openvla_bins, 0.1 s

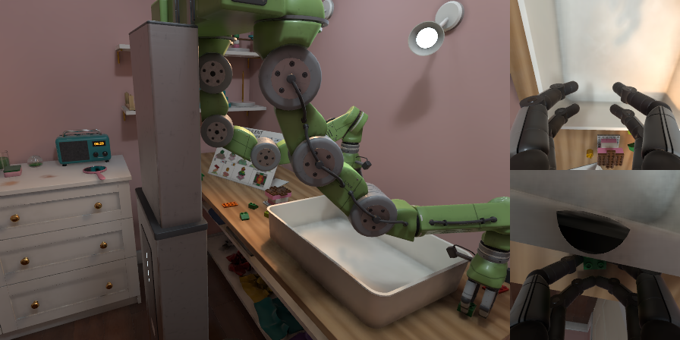R 546 343 761, -3 95 31, 74 -18 65, 26, tips 18 -21 146, 18 21 146, -18 6 141, -18 -5 141. L 312 80 1078, -3 95 30, -88 12 -46, 47, tips 18 32 147, 18 -31 146, -18 -31 146, -18 31 147. Base. Camera 562, 3 -95 -31

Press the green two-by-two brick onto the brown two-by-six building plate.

128 126 127 128 128 128 23 128 126 129 128 131 130 128 131 129 128 125 130 128 128 128 128 128 128 95 128 128 128 128 128 128 128 128 128 128 128 128 128 128 128
